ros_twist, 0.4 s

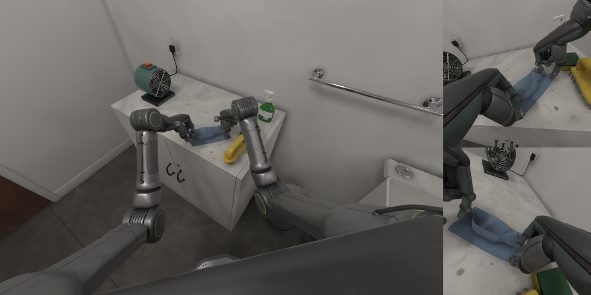R 692 -142 33, -2 9 -100, 100 7 -1, 5, tips 18 39 148, 19 72 150, 7 52 88, -12 48 79, -25 46 71. L 669 14 56, -7 -31 -95, -92 39 -6, 6, tips 18 -38 148, 19 -73 149, 8 -51 88, -12 -48 79, -26 -47 71. Camera 132 -16 611, 63 -13 -77, -20 -98 0

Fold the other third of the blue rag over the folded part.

right_twist: {linear: {x: -0.010, y: -0.012, z: 0.001}, angular: {x: -0.03, y: 0.05, z: 0.00}}
right_gripper: {position: 0.006}
right_thumb: {thumb_x: 0.000, thumb_y: 0.000, thumb_z: 0.000}
right_index: {index_x: 0.000, index_y: 0.000, index_z: 0.000}
right_middle: {middle_x: 0.000, middle_y: 0.000, middle_z: 0.000}
right_ring: {ring_x: 0.000, ring_y: 0.000, ring_z: 0.000}
right_little: {little_x: 0.000, little_y: 0.000, little_z: 0.000}
left_twist: {linear: {x: -0.004, y: 0.007, z: 0.017}, angular: {x: 0.02, y: 0.00, z: -0.03}}
left_gripper: {position: 0.006}
left_thumb: {thumb_x: 0.000, thumb_y: 0.000, thumb_z: 0.000}
left_index: {index_x: 0.000, index_y: 0.000, index_z: 0.000}
left_middle: {middle_x: 0.000, middle_y: 0.000, middle_z: 0.000}
left_ring: {ring_x: 0.000, ring_y: 0.000, ring_z: 0.000}
left_little: {little_x: 0.000, little_y: 0.000, little_z: 0.000}
